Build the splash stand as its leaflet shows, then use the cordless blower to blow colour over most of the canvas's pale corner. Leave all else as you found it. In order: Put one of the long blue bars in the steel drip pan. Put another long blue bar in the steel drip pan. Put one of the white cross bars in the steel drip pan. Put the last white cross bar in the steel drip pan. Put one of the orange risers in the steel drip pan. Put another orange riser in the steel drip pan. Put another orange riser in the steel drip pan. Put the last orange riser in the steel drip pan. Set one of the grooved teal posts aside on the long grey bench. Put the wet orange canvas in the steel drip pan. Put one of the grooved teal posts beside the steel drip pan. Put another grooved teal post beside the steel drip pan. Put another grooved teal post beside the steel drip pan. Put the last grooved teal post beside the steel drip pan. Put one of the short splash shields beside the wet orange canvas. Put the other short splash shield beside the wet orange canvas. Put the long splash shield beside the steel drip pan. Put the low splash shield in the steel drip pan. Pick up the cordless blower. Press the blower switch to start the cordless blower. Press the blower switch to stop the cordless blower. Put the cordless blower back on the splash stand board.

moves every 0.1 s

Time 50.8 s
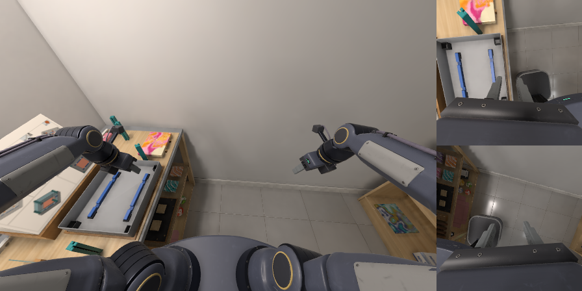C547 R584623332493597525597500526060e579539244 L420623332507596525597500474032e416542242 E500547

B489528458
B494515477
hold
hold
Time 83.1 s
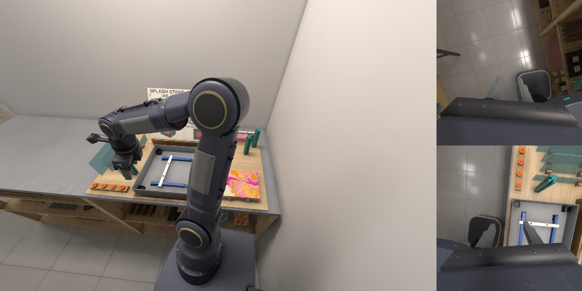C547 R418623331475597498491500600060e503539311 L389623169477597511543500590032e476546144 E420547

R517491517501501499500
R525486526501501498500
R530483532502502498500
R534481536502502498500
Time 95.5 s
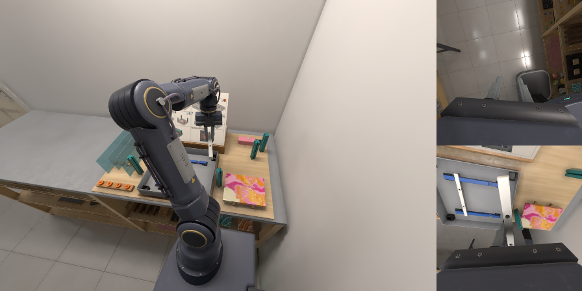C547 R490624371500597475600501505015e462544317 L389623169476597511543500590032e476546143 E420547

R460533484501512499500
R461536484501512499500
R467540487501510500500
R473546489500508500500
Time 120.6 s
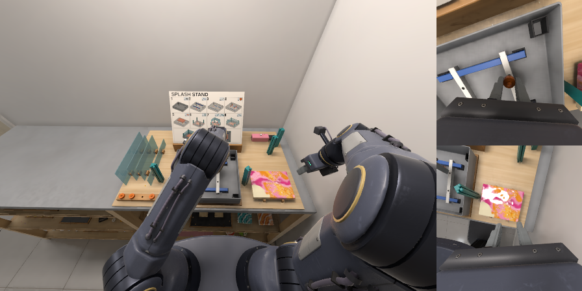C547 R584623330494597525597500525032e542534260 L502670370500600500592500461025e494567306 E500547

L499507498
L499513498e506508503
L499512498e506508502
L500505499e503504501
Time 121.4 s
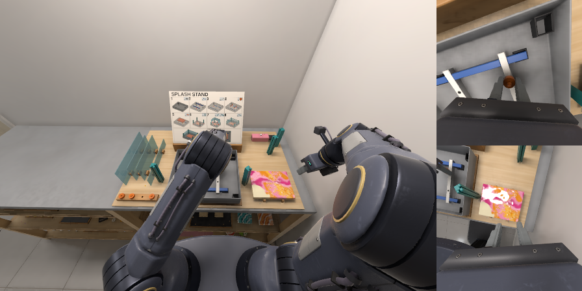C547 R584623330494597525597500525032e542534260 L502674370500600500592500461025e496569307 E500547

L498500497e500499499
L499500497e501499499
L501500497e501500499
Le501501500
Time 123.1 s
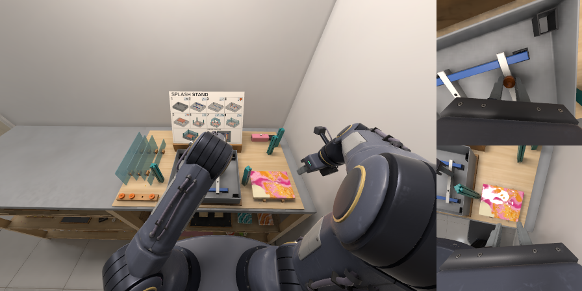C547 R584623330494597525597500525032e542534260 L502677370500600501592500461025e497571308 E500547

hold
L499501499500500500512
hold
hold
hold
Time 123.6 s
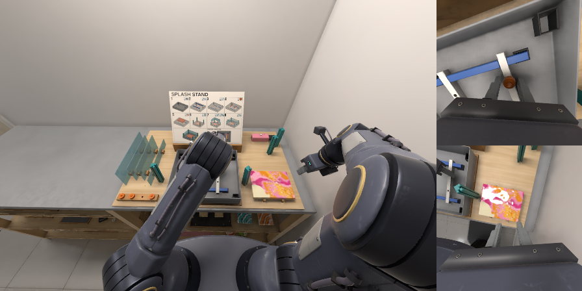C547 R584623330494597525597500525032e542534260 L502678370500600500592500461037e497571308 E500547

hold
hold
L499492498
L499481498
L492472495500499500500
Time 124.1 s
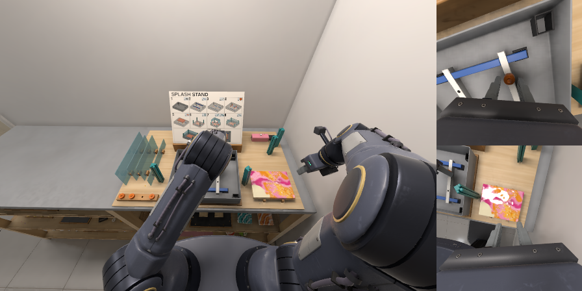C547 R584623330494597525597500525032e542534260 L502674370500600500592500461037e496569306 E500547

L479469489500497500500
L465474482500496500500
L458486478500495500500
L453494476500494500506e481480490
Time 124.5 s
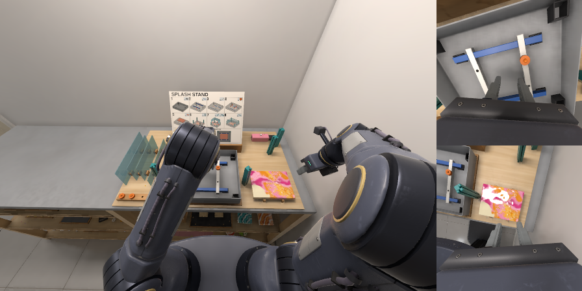C547 R584623330494597525597500525032e542534260 L490665364500600501594500466037e489558301 E500547

L451497475499493500500
L452497475500493500500
L451497474500493500500
L452497474500494501500
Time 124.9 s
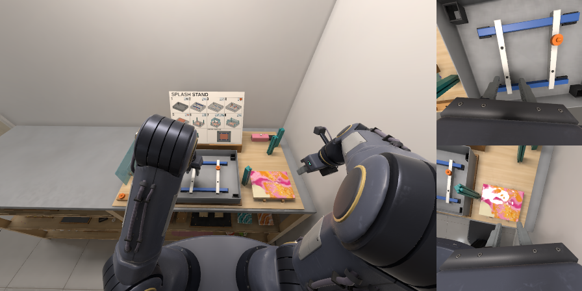C547 R584623330494597525597500525032e542534260 L467663352501600501597500476043e479551297 E500547

L451497475499494501500e477488493
L453497475499494500500e478490494
L452497475500493500500
L452497475500493500500
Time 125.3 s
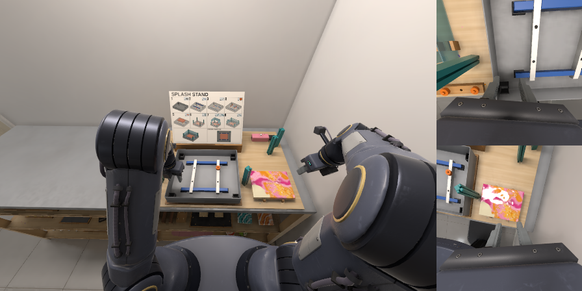C547 R585623330494597525597500525032e542534260 L447662342500600500599500485043e468546294 E500547

L452497475500493501500
L453497475500494501500
L453497475500494500500
L459497478500495500500
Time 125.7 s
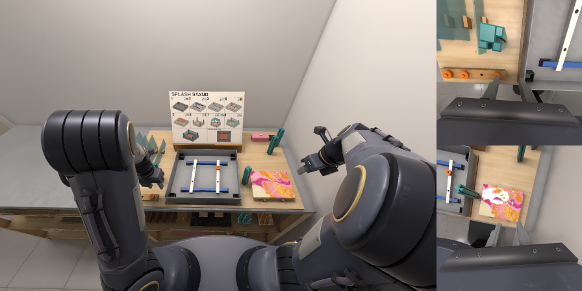C547 R585623330494597525597500525032e542534260 L430661333500600501600500494043e456542291 E500547

L469497483500496501500e487498497
L480498489499497501500
L491499495
hold
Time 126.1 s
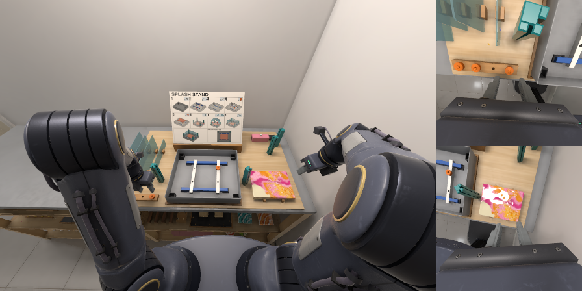C547 R585623330494597525597500525032e542534260 L420661329500600500600500498043e452542290 E500547

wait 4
L501500499
hold
hold
hold
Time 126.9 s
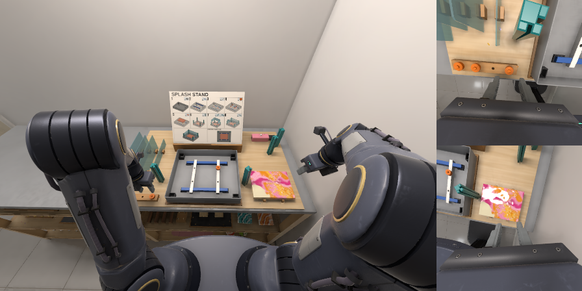C547 R585623330494597525597500525032e542534260 L421661329500600500600500498043e452542290 E500547

L500509500
L500520500
L500527500
L500526499
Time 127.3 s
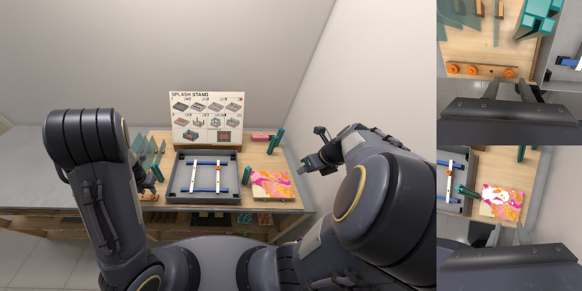C547 R585623330494597525597500525032e542534260 L421668329500600499600500498043e450545296 E500547

L500521499
L501516499
L501513499
L500512499501500500460
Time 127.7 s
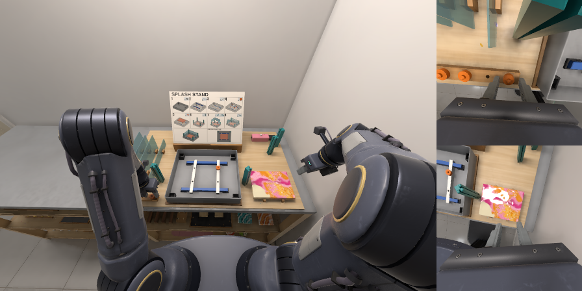C547 R585623330494597525597500525032e542534260 L421676329500600500600500498043e447549302 E500547

L500508499501500500460
L500503499500500500460
L500500499500500500463
hold
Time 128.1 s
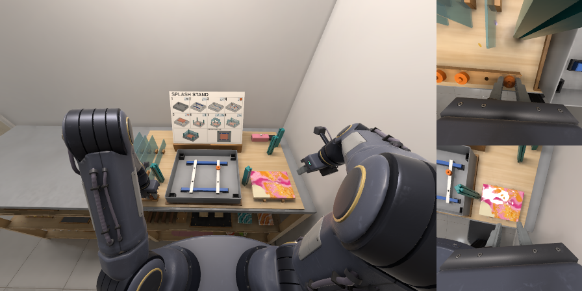C547 R585623330494597525597500525032e542534260 L421678329500600500600500498025e446550304 E500547

hold
hold
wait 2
L501487499
L503474500
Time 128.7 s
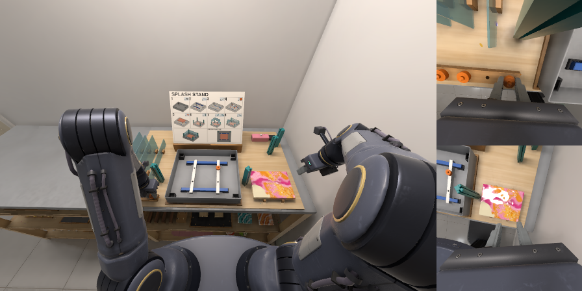C547 R585623330494597525597500525032e542534260 L421675329500600500600500498025e447549302 E500547

L512464502500501500500e521483473
L523461505500503500500e527483470
L534466508500505500500e529487472
L543472510500506500500
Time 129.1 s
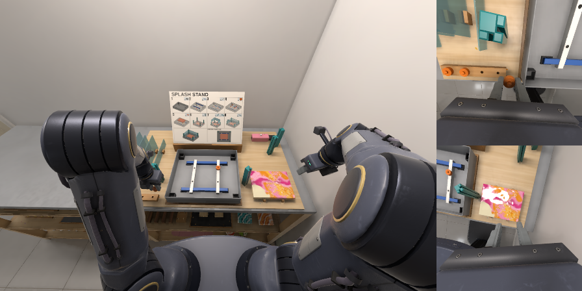C547 R585623330494597525597500525032e542534260 L431660332500600500600500493025e456542290 E500547

L548479511500506500500
L550482512500506500500
L550485512500506499500
L551488512500506499500e526502492
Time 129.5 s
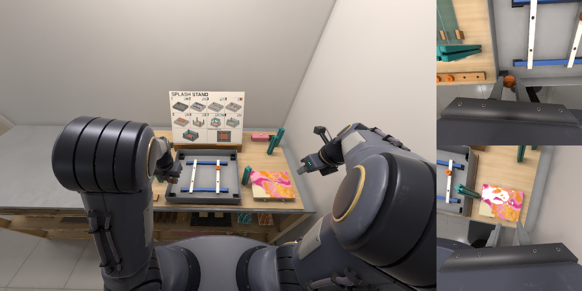C547 R585623330494597525597500525032e542534260 L452653337500600500599500484025e467540283 E500547

L550492512500506500500e527505495
L551495512500506500500e526507498
L551498512500506499500e524508500
L552500512500507499500e525510503
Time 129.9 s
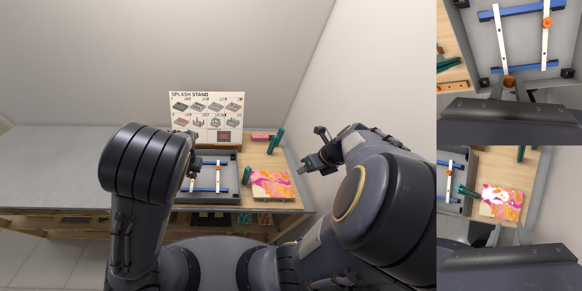C547 R584623330494597525597500525032e542534260 L474652342500600500597500475025e479543282 E500547

L552504512500507499500e526513505
L551508512500507499500
L549512512500506500500
L544515511501506500500
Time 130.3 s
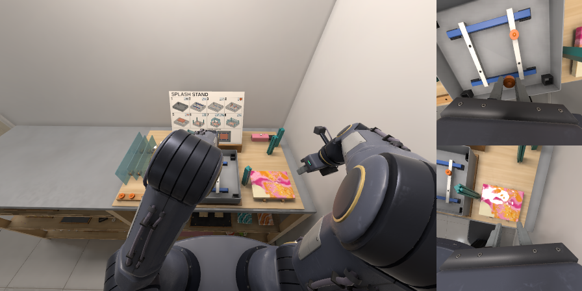C547 R584623330494597525597500525032e542534260 L495656348499600500594501466025e490549284 E500547

L531521507
L516524503
L505521501500500499500
L500517500
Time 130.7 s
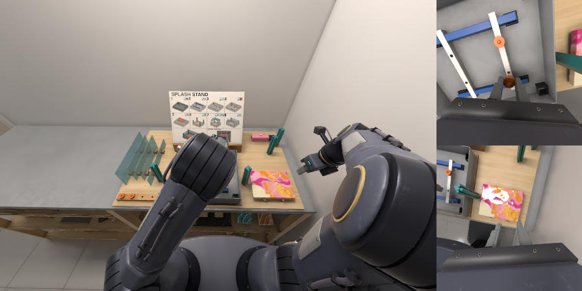C547 R584623330494597525597500525032e542534260 L502665349500600500593500464025e495555289 E500547

L498515500
L499514499
L499508499
L499502499
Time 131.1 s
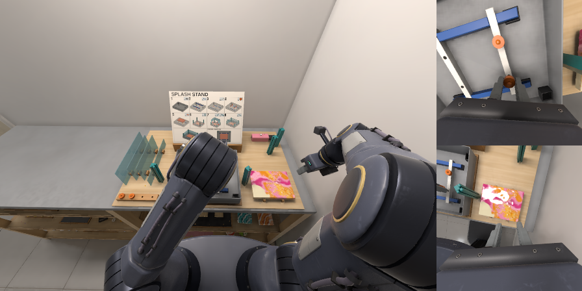C547 R584623330494597525597500525032e542534260 L502670349500600500593500464025e496558292 E500547

hold
hold
hold
hold
L498499499
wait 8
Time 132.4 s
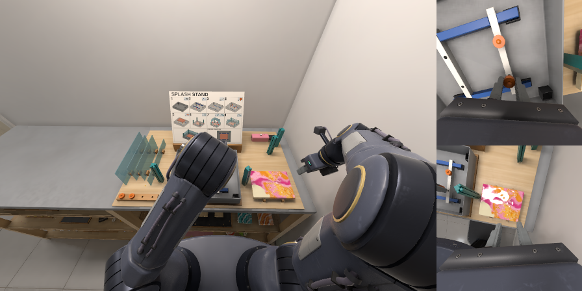C547 R584623330494597525597500525032e542534260 L501669349500600500593500464025e496557292 E500547

L499508498e505505502
L499514497
L499512498
L499506499
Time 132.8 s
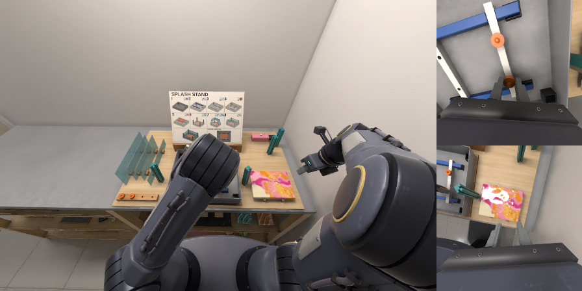C547 R584623330494597525597500525032e542534260 L501674349500600500593500464025e498560293 E500547

L499501500
hold
L499499500
L498500499
L498500498
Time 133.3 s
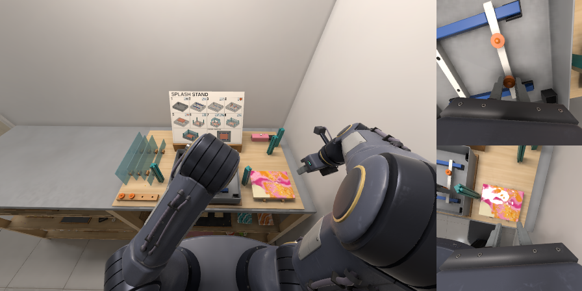C547 R584623330494597525597500525032e542534260 L501674349500600500593500464025e498560294 E500547

L499500497
L500501497
L501501498
L502501498
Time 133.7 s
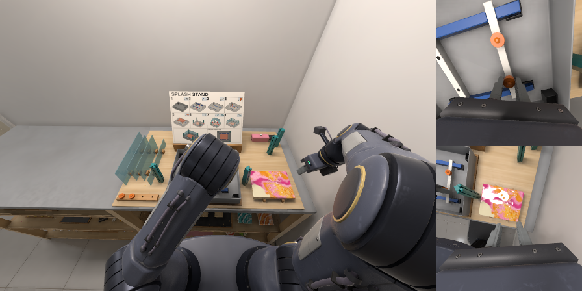C547 R584623330494597525597500525032e542534260 L501674349500600500593500464025e498560293 E500547

L502501499
L501501500
L499501501
L499502500
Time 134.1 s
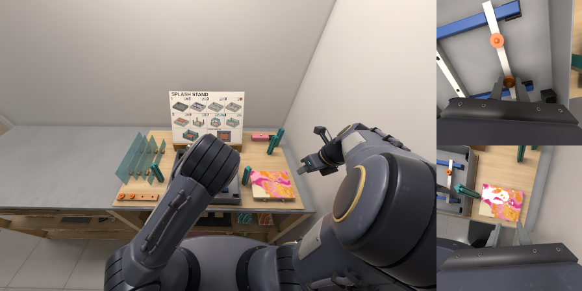C547 R584623330494597525597500525032e542534260 L502674349500600500593500464025e498560294 E500547

L499502498
hold
hold
hold
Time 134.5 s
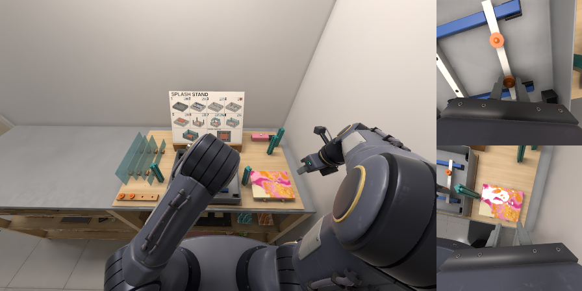C547 R584623330494597525597500525032e542534260 L501675349500600500593500464025e498560294 E500547

L499504499
L499508499
L499506499
hold
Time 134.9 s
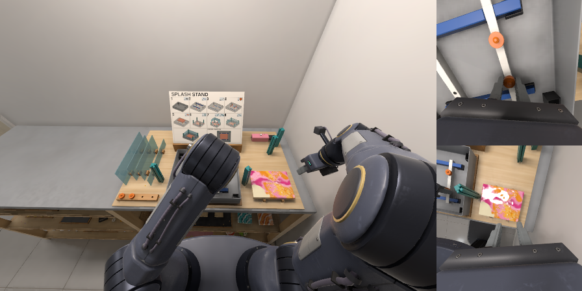C547 R584623330494597525597500525032e542534260 L501677349500600500593500464025e498561295 E500547

hold
L500501499500500500512
hold
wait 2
L499500499
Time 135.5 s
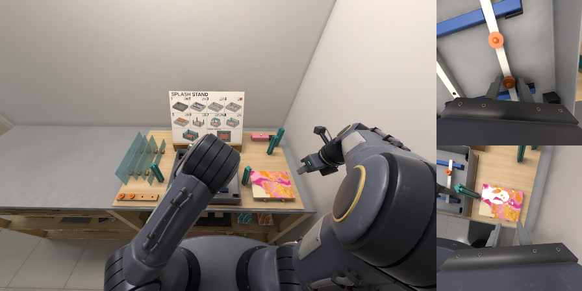C547 R584623330494597525597500525032e542534260 L501678349500600500593500464037e498561295 E500547

hold
L499493499
L498481499
L492470498500499500500
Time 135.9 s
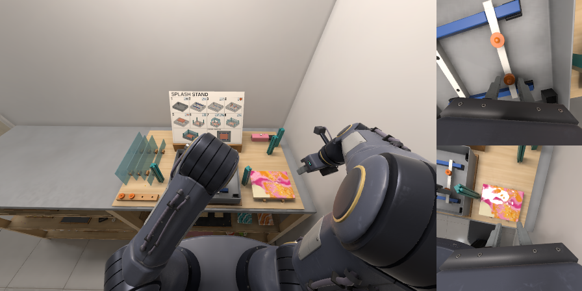C547 R584623330494597525597500525032e542534260 L501673349500600500593500464037e497560294 E500547

L481464496501496500500
L469467494500492500500e483479484
L457475492500488500500e481482488
L450482491500487500506e479484493
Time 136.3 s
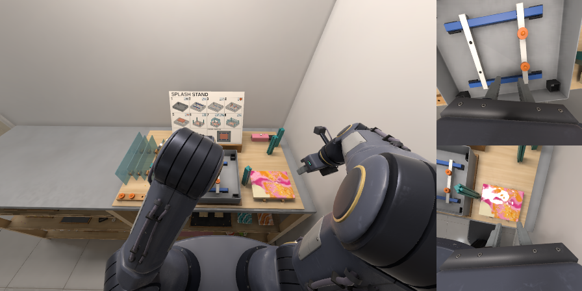C547 R584623330494597525597500525032e542534260 L487661346500600500597500477037e490551288 E500547

L449486490500487500500e477486495
L449488491500487500500e477488497
L447489491500487500500e477490498
L448490491500487500500
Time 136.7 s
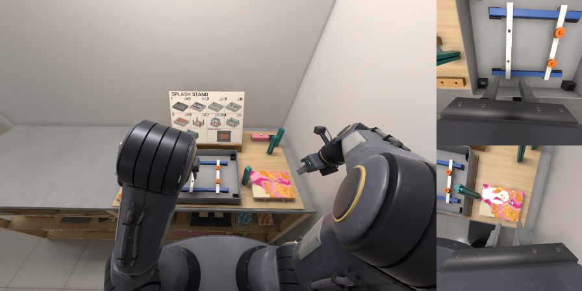C547 R584623330494597525597500525032e542534260 L465656343501600501600499495043e480545286 E500547

L448492490500486501500
L448494490500486501500
L448495491500487500500
L447497491500487500500e480498508
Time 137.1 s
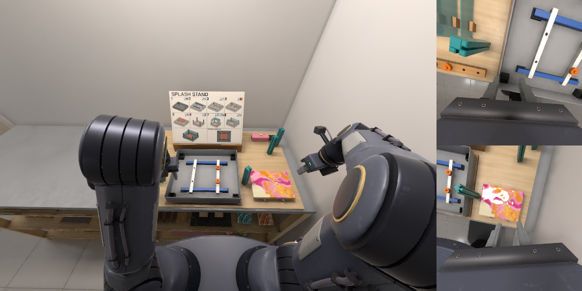C547 R585623330494597525597500525032e542534260 L444653339501600501599499515043e470542286 E500547

L447498491500487501500
L448500490500486501500
L449501490500486500500
L448503491500487500500
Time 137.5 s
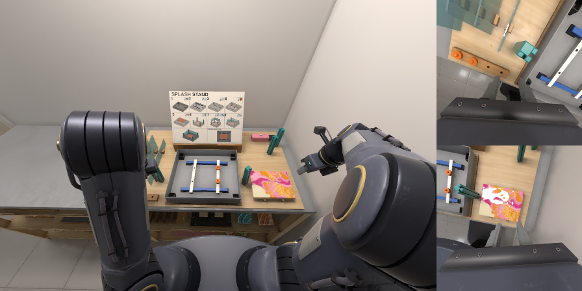C547 R585623330494597525597500525032e542534260 L425653336500600500595500532043e461542291 E500547

L447505491500487500500
L448506491500487501500e476509519
L448508490500487501500e476511521
L451509491500487501500e475513520
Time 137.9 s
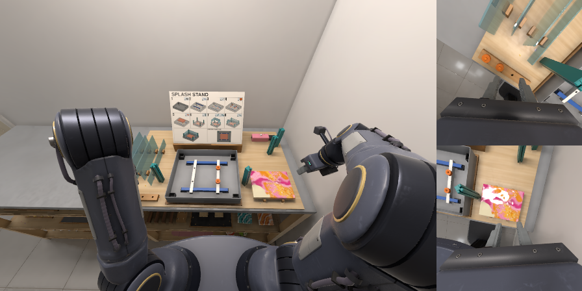C547 R585623330494597525597500525032e542534260 L400657332500600500586500551043e450546298 E500547

L453509491500487500500e473514518
L458508492500489500500
L468507494500492500500
L481504496500495501500
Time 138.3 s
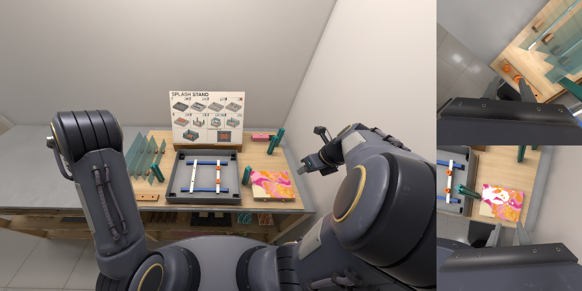C547 R585623330494597525597500525032e542534260 L384661330500600500577500563043e440551304 E500547

L492501497
hold
L500499499
hold
L500505499
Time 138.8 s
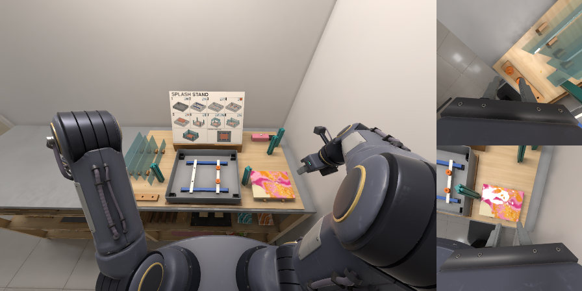C547 R585623330494597525597500525032e542534260 L383661330500600500577500564043e438552305 E500547

L501514499500502500500
L501523499500504500500
L501527500500505500500
L500524499
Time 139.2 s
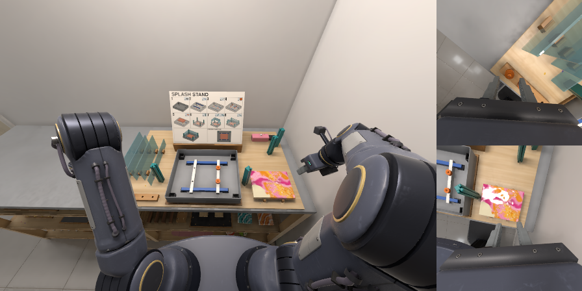C547 R585623330494597525597500525032e542534260 L383669330500600500580501560043e435556309 E500547

L500519499501502500500
L501515499
L501513499500500500500
L500510499500500500460e499508508
